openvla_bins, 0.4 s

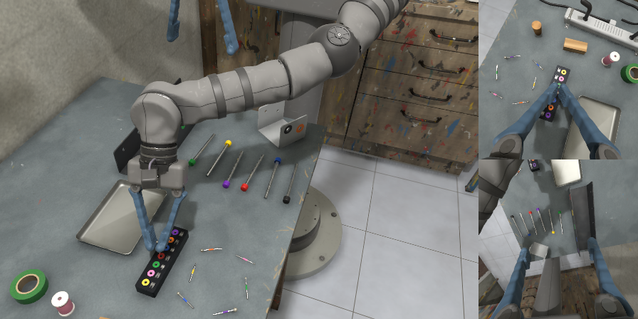R -77 -244 794, -1 72 69, -92 -28 28, 124. L -155 157 723, -8 96 25, -99 -10 10, 1. Camera 686, 0 -72 -69

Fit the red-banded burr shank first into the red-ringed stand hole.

128 128 128 128 128 128 255 129 130 130 128 128 128 0
